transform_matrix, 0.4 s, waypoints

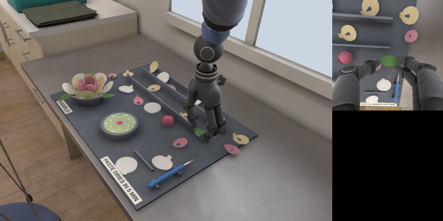R 485 -660 88, 1 -2 -100, -36 -93 2, 36, tips 0 -29 176, 15 30 177, -15 28 177. Base. Camera -132 -900 634, 69 41 -60, 53 -85 3
matrix: 0.934 -0.357 0.007 0.485 -0.357 -0.934 -0.024 -0.660 0.015 0.020 -1.000 0.088; gripper: 0.036; thumb: 0.000 -0.029 0.176; index: 0.015 0.030 0.177; middle: -0.015 0.028 0.177
base: 0.000 0.000 0.000

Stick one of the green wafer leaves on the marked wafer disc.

matrix: 0.999 0.042 -0.002 0.438 0.042 -0.998 -0.037 -0.515 -0.004 0.037 -0.999 0.091
